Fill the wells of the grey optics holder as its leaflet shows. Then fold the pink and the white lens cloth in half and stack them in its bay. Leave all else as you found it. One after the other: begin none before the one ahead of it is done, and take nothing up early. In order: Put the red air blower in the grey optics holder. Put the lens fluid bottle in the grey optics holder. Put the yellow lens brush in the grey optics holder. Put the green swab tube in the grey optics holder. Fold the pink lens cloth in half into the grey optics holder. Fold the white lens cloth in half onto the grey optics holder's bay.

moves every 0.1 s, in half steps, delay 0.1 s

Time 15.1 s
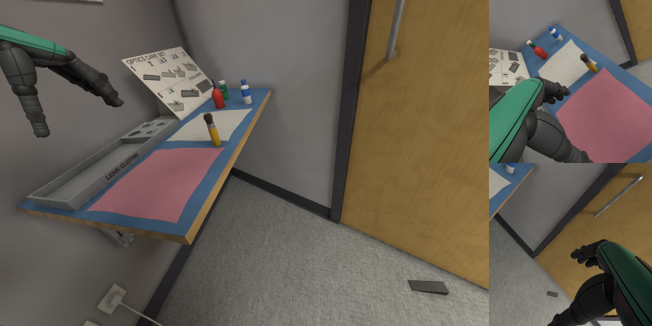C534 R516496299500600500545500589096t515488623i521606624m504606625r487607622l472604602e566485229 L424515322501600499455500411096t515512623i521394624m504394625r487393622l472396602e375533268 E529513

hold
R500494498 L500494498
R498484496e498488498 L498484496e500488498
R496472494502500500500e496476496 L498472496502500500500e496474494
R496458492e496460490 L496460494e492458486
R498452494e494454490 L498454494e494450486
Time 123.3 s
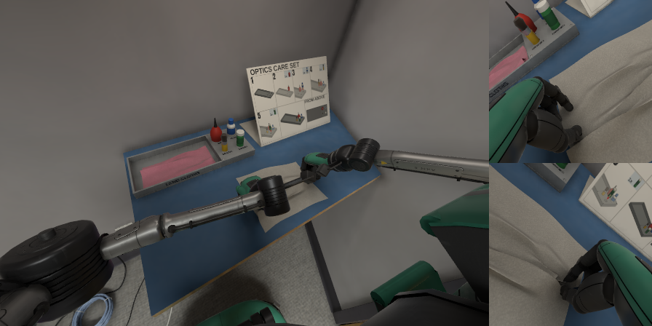C546 R557623348500600499454501589000t516539623i517555625m507544564r490540558l479540552e619538270 L512624325511599503541499409009t515465624i516424625m507457574r490460566l479461559e438576266 E477540

Rl500501499 Lt501493497i501511499m500500497r500500498l500500498
Ri501493498r500502499l500501499 Lt501489496i501515498r500500497
Lt501490497i501512498m500500497l501500497
Rt500505498l500501500 Lt500493498i500507498m500500497r500500497
Rt500504499i501494498 Lt500495499i500505499m500500497r500500497l501499498
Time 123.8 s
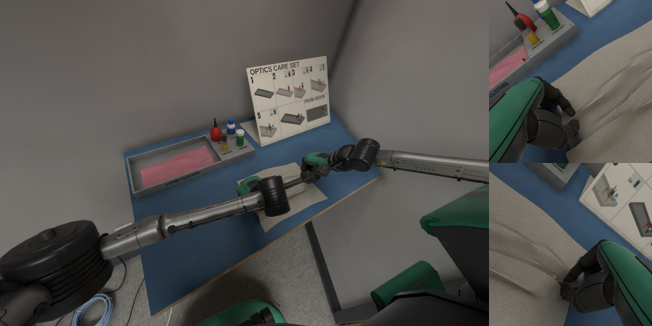C546 R557623348500600499454501589000t515539623i516554625m507545563r490542556l478541551e619538269 L512624324511599503541499409000t516454621i516438623m507457570r490460562l479461556e438576266 E477540

Rt500503499i501496499m500499502r500500501l500500501 Li500505499m500500497l500500498
R502502498t500502500i500498499m500499503r500500502l501499502 Lt500495499m500500497r500500497l500500498
R504504496t500501500i500499500m500499504r500499503l501499503 L500502496i501506499m500500497l500500498
Rt500505499i501494498m500500504r500499503 L502504494t501494498m500500497r500499497l500499498
Rt501510497i502489496m500500501r500500501l500500501 L502504494i501507498m500500497l500499498
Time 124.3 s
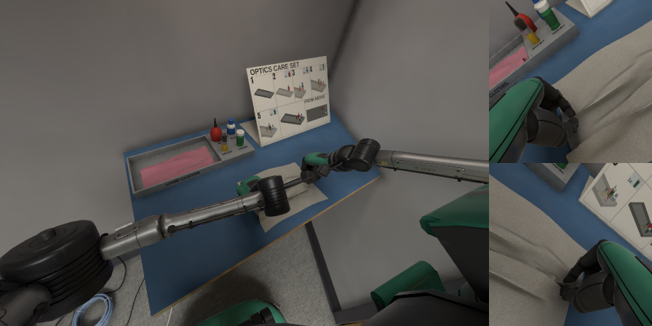C546 R557623348500600500454501589000t515539624i516555625m507544566r490542559l479541554e619538269 L512624324511599504541499409000t516453621i516438624m507457566r491460559l479460554e438576266 E477540

Rt501512496i502486495m500500498r500501498l500501499 L504504494i501508498m500499498
Rl500501498 Lr499499499l500499499
Rm500500497r500501497 Lm500499499l500499499
Rt501513495m500501498l500500498 Lt501494498m500499499r499499499
Ri502486494m500501498 Lr500499499
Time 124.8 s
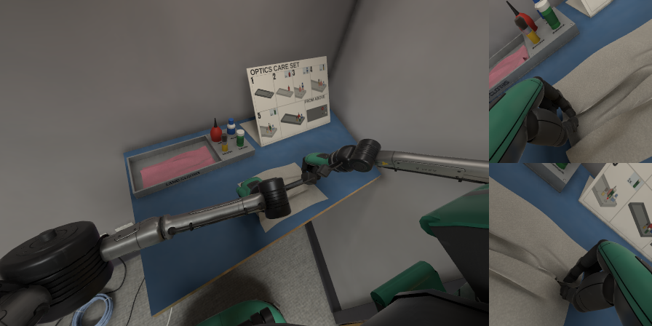C546 R557623348500600500454500589000t515539624i516554625m507545564r490543557l478541552e619538269 L513624324510599504541499409000t516452621i516438624m507455563r490458557l478458551e438576266 E477540

hold
R502498498 L502498500r500499499
R504488496 L502488500
R502478498 L502478502
R500472498l500501500 L500472502t501493498i501508498
R498472498 L498472502
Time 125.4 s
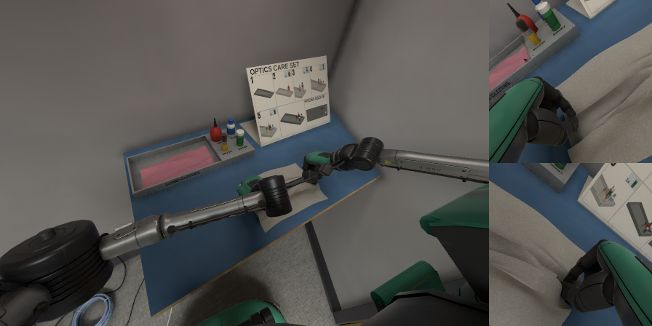C546 R557620347500600499454501589000t515539624i516554625m507545563r490543556l478541551e619537267 L513621324511599503541499409000t516453622i516438624m507455563r490457556l478458551e438575267 E477540

R500474498 L498474502i501509497
R502480498 L500480502t501492497i501510497
hold
hold
hold
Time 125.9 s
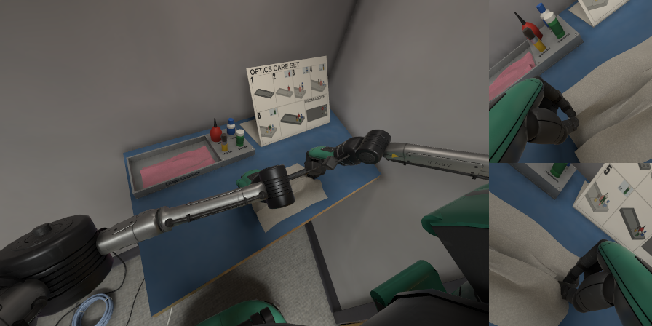C546 R557615347500600499454501589000t515539624i516554625m507545563r490543556l478542551e620536265 L513617324511599503541499409000t516452622i516438625m507455563r490457556l478458551e438574267 E477540

hold
hold
hold
hold
hold
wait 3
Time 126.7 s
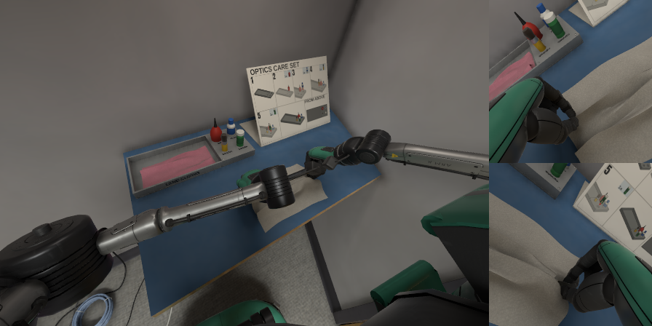C546 R557616347500600499454501589000t515539624i516554625m507545563r490543556l478542551e620536265 L513617324511599503541499409000t516452622i516438625m507455563r490457556l478458551e438574267 E477540

hold
hold
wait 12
Lt500495498i501508497m500500501r500500501l500500501
Lt499508501i500501499m500502504r500502503l500500503
Lt499520502i499494501m500503507r500502505l501502506
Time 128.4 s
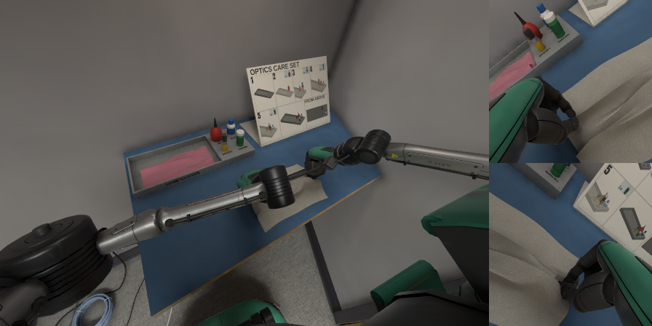C546 R557616347500600499454501589000t515539624i516554625m507545563r490543556l478542551e620536265 L513617324511599503541499409000t516453622i516439624m507456564r490458557l478458552e438574267 E477540

Lt499523502i499492501m499501510r500502508l501502507
hold
Lr500500504l500501503
Li500499500r500500502
Lm500499501
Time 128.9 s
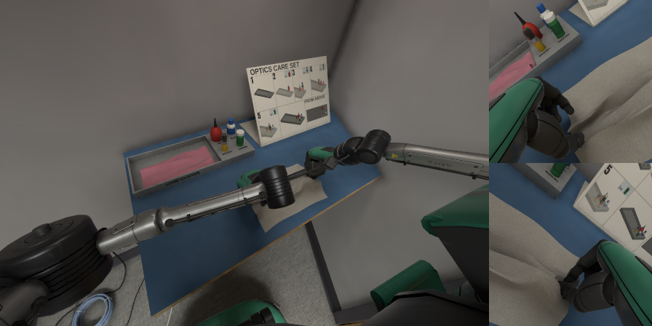C546 R557616347500600499454501589000t515539624i516554625m507545563r490543556l478542551e620536265 L513617324511599503541499409017t515476624i515430625m506457573r490460565l479461559e438574267 E477540

L500506500
L502518498
L502524498500500502500
L502524498
L500522500
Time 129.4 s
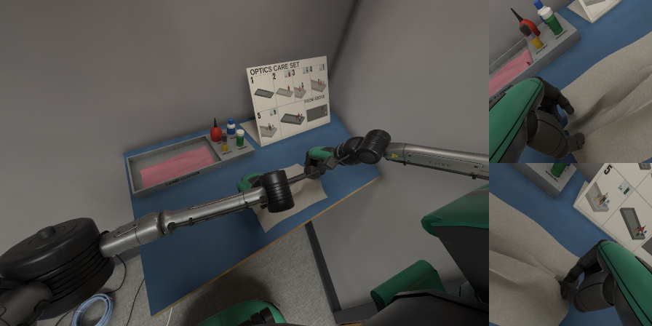C546 R557616347500600499454501589000t515539624i516554625m507545563r490543556l478542551e620536265 L513621324510599503541499409018t515476624i515430625m506456574r490460566l479461560e438575267 E477540

L500520500t500499500
L500516500t500494500i500505500e498500500
L500510498502500500500t500488500i500511500
Lt500489500i500511500
Lt501495499i500503499
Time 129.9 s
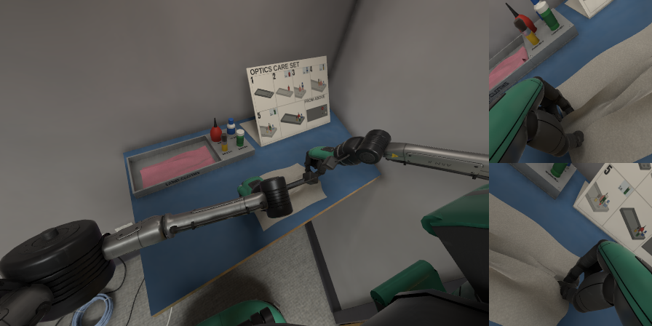C546 R557615347500600499454501589000t515539624i516554625m507545563r490543556l478542551e620537266 L513624324510599504541500409008t515470625i515438626m506456574r490460566l479461560e438576267 E477540

Lt501489497i501508498m500500498r500499498l500499498
L498506504498500500500t501484495i502512496m500500497r500500497l501500497
Lt501484495i502513496l501499497
L498502502498500500500m500500497r500500497l501499497
L498502500m500500497r500500497
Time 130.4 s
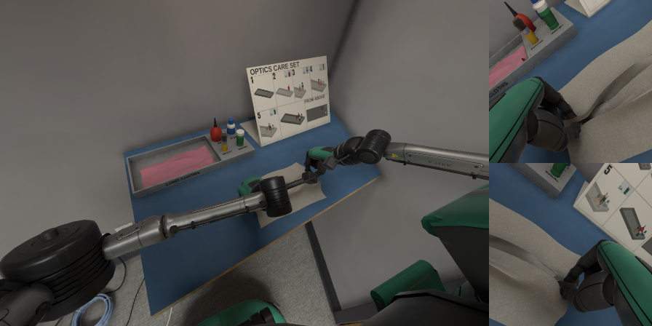C546 R557615347500600499454501589000t515539624i516554625m507545563r490543556l478542551e620536265 L513624324510599503540499409000t516461623i517446623m506456571r490460562l479460556e439576266 E477540

Lm500500497l500500498
Lm500500497r500500497l500500498
L498496500m500500497l500500498
L498486500m500500497r500499497l500499498
L498478500m500500497l500499498
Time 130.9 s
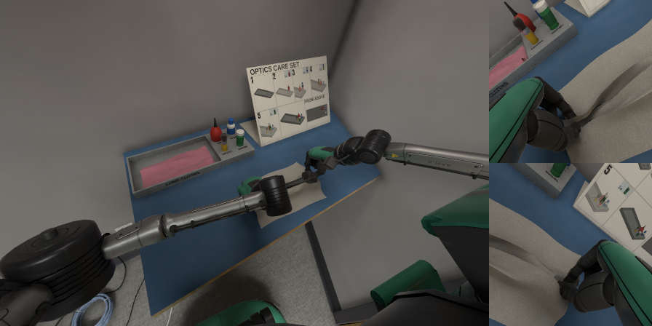C546 R557615347500600499454501589000t515539624i516554625m507545563r490543556l478542551e620536265 L513623324510599503541498409000t516461622i517446623m506456566r490460558l479460553e438576266 E477540

L498472502t501491497m500500497
L498472502r499499499l500499499
L500474500m500499498
L500480500r500499499
Lr500499499
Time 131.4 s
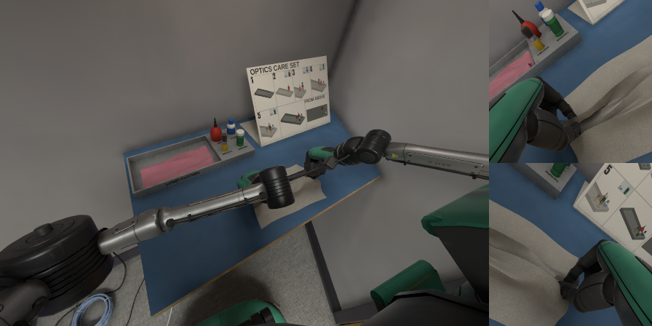C546 R558615347500600499454501589000t515539624i516554625m507545563r490543556l478542551e620536265 L513616324510599503541498409000t516460623i517446623m506455563r490458556l478458551e438574267 E477540

Lr500498499
hold
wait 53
R498478502 L498482502e498488506
R496456506 L496464504e495470514
R494436508 L494446506e489448525
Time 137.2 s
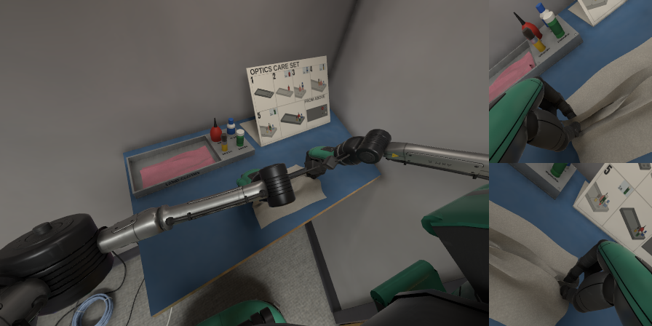C546 R557613347500600499454501589000t515539624i516554625m507545563r490543556l478542551e620536264 L512614324510599502541498409000t516460623i517446623m506455563r490457556l478458551e437571269 E477540

R488432507 L490442504e483438525
R468436499 L470446499e465442518
R446448490500496498500 L447454488500500500500e442448509
R423468481502494498500 L423474477500500502500e422468493
R409486474502494498500 L409490470500502502500e411486480
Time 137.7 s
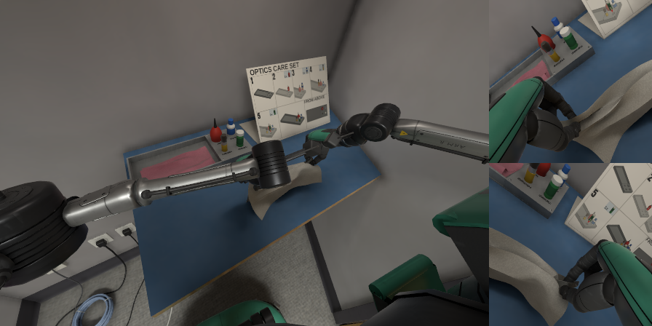C546 R549598347501600500453501588000t515539624i516554625m507545563r490543556l478542551e619536267 L505602324510599503541499409000t516460623i517446623m506455563r490457556l478458551e426558272 E477540

R403498470500492498500 L404498468e406496468
R402500468500492496500 L404500466e408498460
R403498470502492498500 L404500466498500502500
R403500470502492498500 L404500466
R403500470502492498500 L404500466498502502500
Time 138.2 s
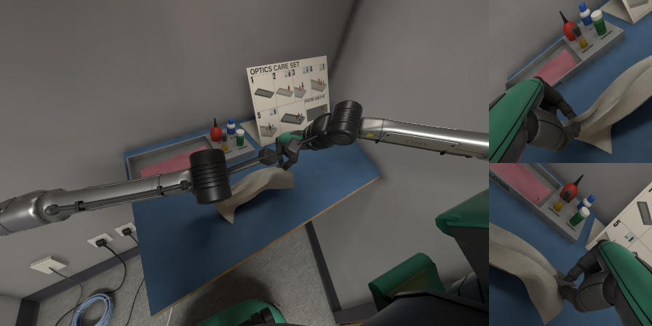C546 R525597338503600501447501585000t515539624i516554625m507545563r490543556l478542551e613539283 L481601314509600503540499408000t516460623i517446623m506455563r490457556l478458551e403557259 E477540

R403500470502494498500 L404500466e419486432
R402500468502494498500 L404502466498500504500e425492425
R405500470502492498500 L407500470
R405504480502492498500e423510577 L409504478
R410508496502494498500 L412508492500502502500
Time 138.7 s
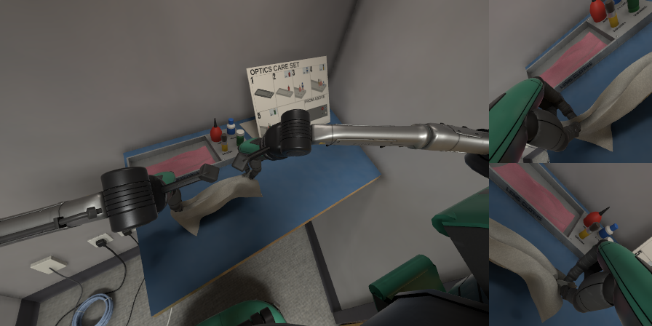C546 R498598329505600503441501581000t515539624i516554625m507545563r490543556l478542551e596543303 L454601305508600502540499408000t516460623i517446623m506455563r490457556l478458551e385555239 E477540

R423516521 L425518517
R438524545500498500500 L442524543
R455526562 L457524558
R465524570 L465520564
R469518569 L467514566e507498516
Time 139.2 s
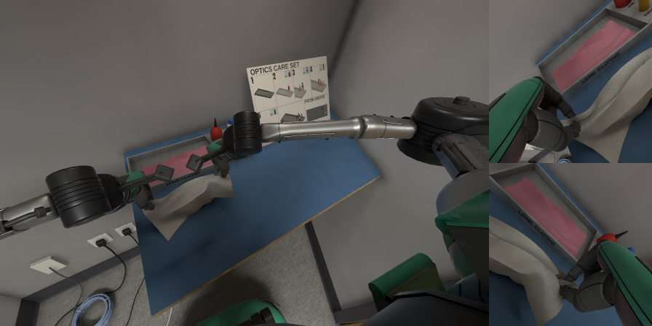C546 R483602337506600503440501580000t515539624i516554625m507545563r490543556l478542551e580546313 L440606312507600502539499408000t516460623i517446623m506455563r490457556l478458551e381555232 E477540

R467512570 L467510564e509494520
R467504568 L467504564
R469502567 L469502563
R469502567 L469500563
R469504565 L469502561
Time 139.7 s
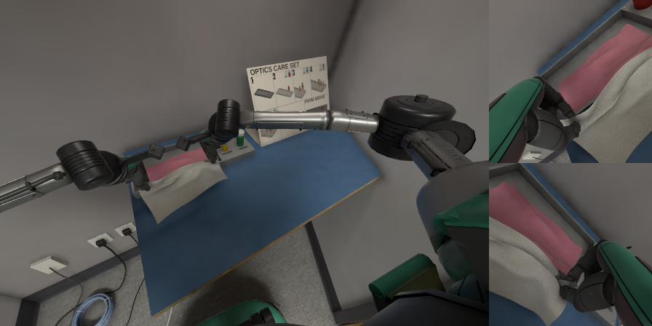C546 R473605354506600503440501580000t515539624i516554625m507545563r490543556l478542551e568547317 L431608328507600502539499408000t516460623i517446623m506455563r490457556l478458551e384554237 E477540

R471506561 L471504559
R473512559502500500500 L472508555
R474518555 L472514551
R476522551 L476518547e517500523
R480526547 L478522543
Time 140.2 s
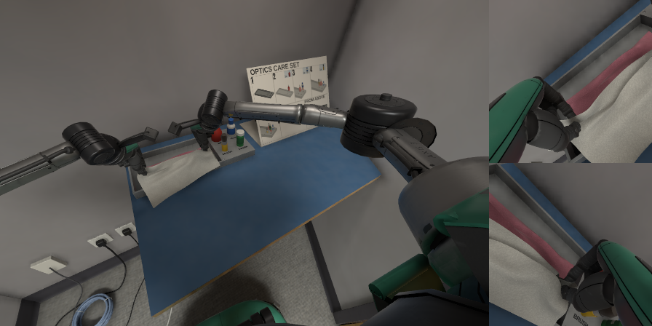C546 R465608369506600503440502580000t515539624i516554625m507545563r490543556l478542551e555549319 L422611342507600501539499408000t516460623i517446623m506455563r490457556l478458551e388555244 E477540

R480526545 L478522541
R482528543 L480524539
R482528543 L480522539
R482526541 L482522537
R484522535 L483520533
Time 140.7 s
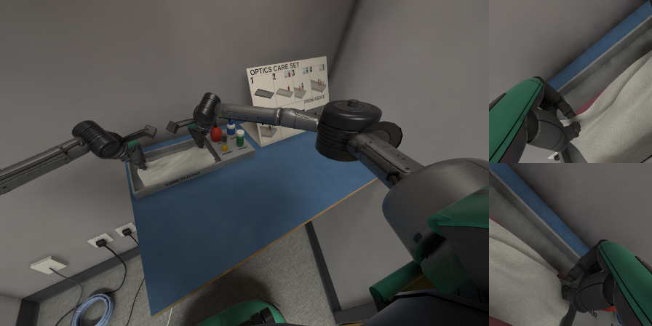C546 R459615380506600503440502580000t515539624i516554625m507545563r490543556l478542551e543553318 L416617353507600502539499408000t516460623i517446623m506455563r490457556l478458551e393557250 E477540

R491512522 L491512520
hold
R500500500
L500498498
hold
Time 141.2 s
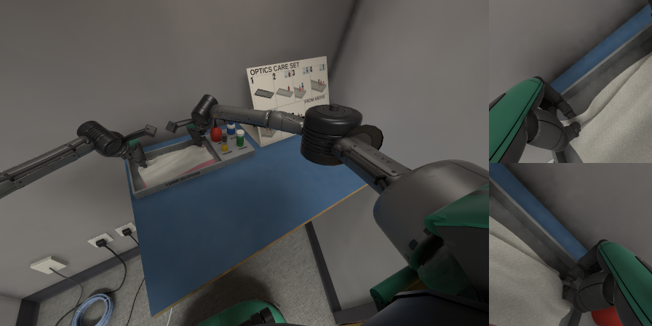C546 R457618384506600503440501580000t515539624i516554625m507545563r490543556l478542551e539554317 L415619356507600502539499408000t516460623i517446623m506455563r490457556l478458551e395558251 E477540

hold
hold
R500500502
hold
hold
hold
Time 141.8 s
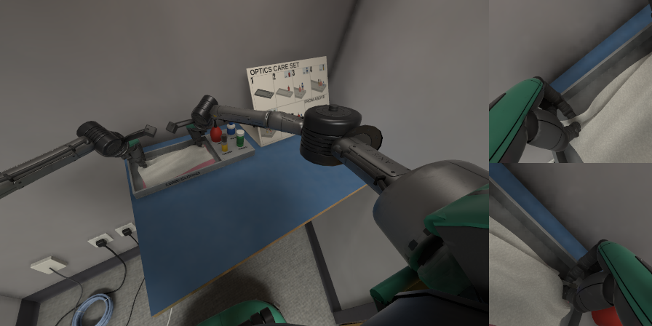C546 R457618384506600503440501580000t515539624i516554625m507545563r490543556l478542551e539554317 L415619356507600502539499408000t516460623i517446623m506455563r490457556l478458551e395558251 E477540

hold
R500498498
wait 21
R500500502
R498500502t501510497i502489496m500500501r499500501l501499501 L498498502t501494498i501505498m500501501r500501501
R498500504t500501499i500498499m500501504r499500503l501498503 L498500506t500502500i500498500m500501505r500501502l500501501
R498498504t500493500i499507500m499499509r500498507l501498505 L496500508t500509502i499491502m500501506r500504506l501503505
R498498504t500491501i499509500m499498509r500499504l501498506 L496500506t499511502i498489502m500501509r500502506l501502505
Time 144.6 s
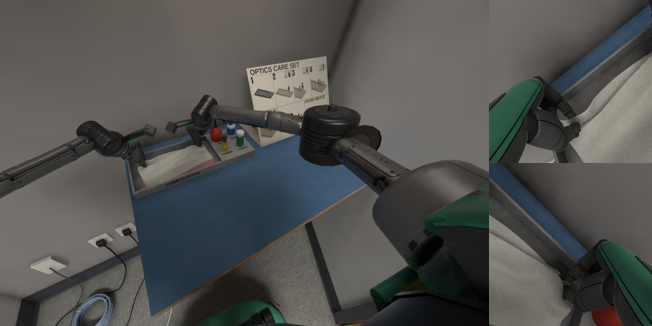C546 R456618384506600503440501580000t515539624i516555625m507545566r490542558l478541553e538554317 L414619357507600502539499408000t516461623i517445623m506456566r490458557l478459552e395558252 E477540

R496498504t500491501i499509500r500499503l500499505 L496498506t499510502l500501504
R498498504t500495501m500499503r500500502l500499504 Lt499505500m500500505r500500502l500500502
R498498504t500499500i500502500m500500501l500500502 L498498504i500499500r500500502l500500502
R494498510r500500502 L494500508r500500502
R491496514r500500502 L493500516r500500502l500500502
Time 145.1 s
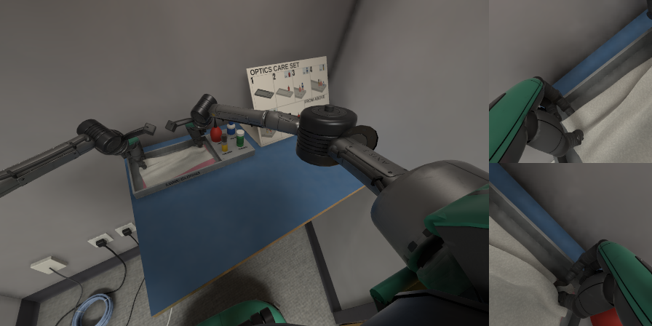C546 R456618386506600503440501580008t515530624i516563625m506543574r490541564l478539560e536554317 L413619359507600502539499408011t515472624i515434625m507456574r490460564l478461558e396558253 E477540

R493482512 L491500520r500500502
R494466506r500499501 L489496521
R498456500r500499501 L493482514l501500501
R500452496 L496464506
R500454494 L500454500e490476500
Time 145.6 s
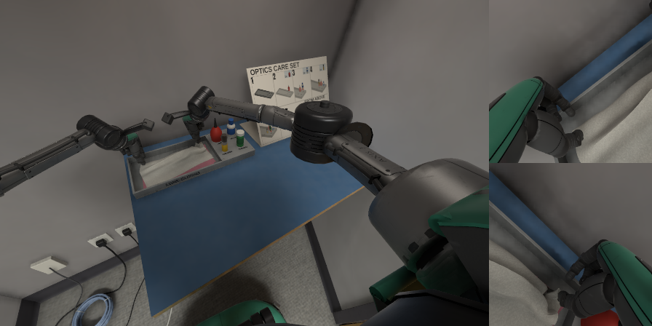C546 R454611387506600503440501580008t515530624i516564625m506544574r490540566l479539560e535550317 L411617363507600502539499408012t515472624i515435625m506456574r490460566l479461560e398557256 E477540

R498456496 L500452498
R498474498 L500454496
L502458498
L500474498
L500490500
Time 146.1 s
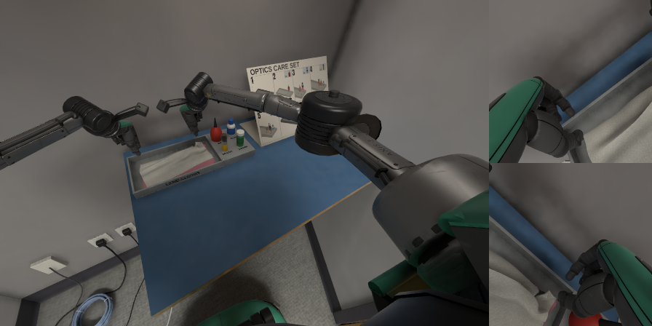C546 R454604387506600503440501580008t515530624i516564625m506544574r490540566l479539560e536548318 L411605362507600502539500408012t515472624i515435625m506456574r490460566l479461560e396552255 E477540

hold
hold
R508486490t500496500i500504500 L505486488t501503500i500497500
R517474475t500490500i500509500 L511472473500500502500t501509500i500491500
R532470453500500502500t500485500i499514500 L520466447t501514500i500486500
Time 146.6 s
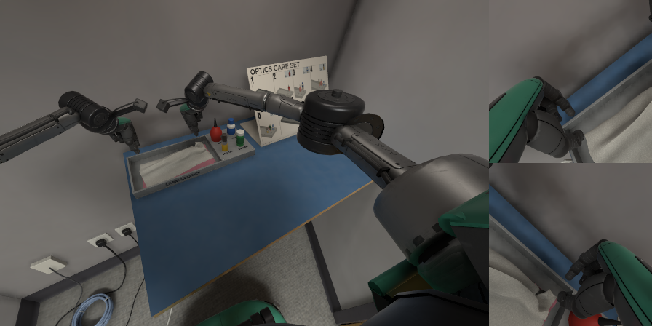C546 R455601385506600504440501580013t515527624i516567625m506544574r490540566l479539560e540547318 L412603360507600502539500408016t515475624i515431625m506456574r490460566l479461560e395551253 E477540

R545474432498498504500t500483500i499517500 L531470425498502504500t500516500i500484500
R555474421496498504500t500487500 L536472410e458484456
R556474415 L538470406496502504500
R556474413496498502500t500497500 L536470404496500504500
R556474413496498504500 L536472404496500504500
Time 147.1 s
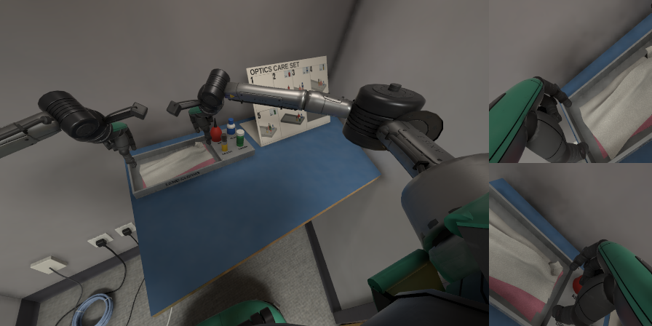C546 R469595366503600503439499579039t515509624i515584625m506544574r490540566l479539560e564544318 L421595339503600502538500408040t515491624i515416625m506456574r490460566l479461560e385548241 E477540

R554474417494498504500 L536472406498502504500
R551476424 L536474412498502504500e479484467
R541480436496500502500 L529480429
R530486455 L520486449
R517492475 L511492473496500500500
